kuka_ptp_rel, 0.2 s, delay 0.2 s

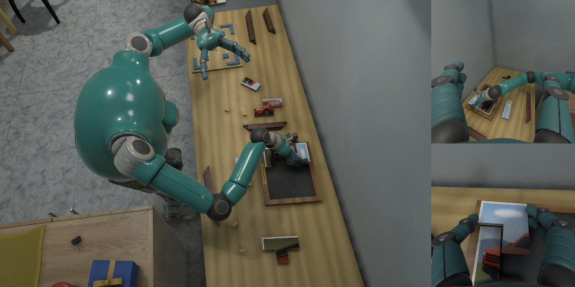R joints 67 45 -48 98 -156 74 -33, 660 -163 63, 73 -2 -68, 4 -100 7, 83, tips 0 -52 145, 12 46 147, -12 51 146. L joints 83 52 -14 134 -102 59 -63, 389 -26 471, 34 -93 -15, -94 -34 -6, 126, tips 0 75 145, 12 -74 147, -12 -74 147. Torso joints 438. Base. Camera 336 -720 1228, -1 48 -87, 99 -11 -7

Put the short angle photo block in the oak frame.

R: PTP_REL {A1 -0.23, A2 -0.16, A3 -0.18, A4 -0.27, A5 -0.33, A6 -0.35, A7 0.12}
R: GRIP(67.4)
